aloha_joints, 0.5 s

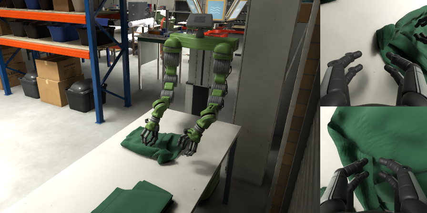R joints -20 11 40 56 130 108 6, 633 -70 803, 36 -15 -92, -85 35 -39, 23, tips 18 -20 147, 18 19 146, -18 19 146, -18 -20 146. L joints 12 16 51 39 66 -114 85, 658 198 856, 27 -44 -86, -60 -77 20, 55, tips 18 36 147, 18 -35 147, -18 -35 147, -18 35 147. Torso joints 639. Base. Camera 1835 730 1702, -79 -46 -41, -51 86 1
[0.212, 0.273, 0.884, 0.677, 1.159, -1.983, 1.481, 0.44, 0.018, 0.036, 0.147, 0.018, -0.035, 0.147, -0.018, -0.035, 0.147, -0.018, 0.035, 0.147, -0.344, 0.189, 0.702, 0.972, 2.270, 1.890, 0.097, 0.18, 0.018, -0.020, 0.147, 0.018, 0.019, 0.146, -0.018, 0.019, 0.146, -0.018, -0.020, 0.146, 0.639, 0.000, 0.000, 0.000]

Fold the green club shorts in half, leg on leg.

[0.202, 0.120, 0.924, 0.875, 1.112, -1.950, 1.212, 0.38, 0.018, 0.031, 0.146, 0.018, -0.029, 0.146, -0.018, -0.029, 0.145, -0.018, 0.029, 0.146, -0.344, 0.200, 0.680, 0.963, 2.284, 1.861, 0.115, 0.17, 0.018, -0.019, 0.147, 0.018, 0.018, 0.146, -0.018, 0.019, 0.147, -0.018, -0.018, 0.146, 0.639, 0.000, 0.000, 0.000]
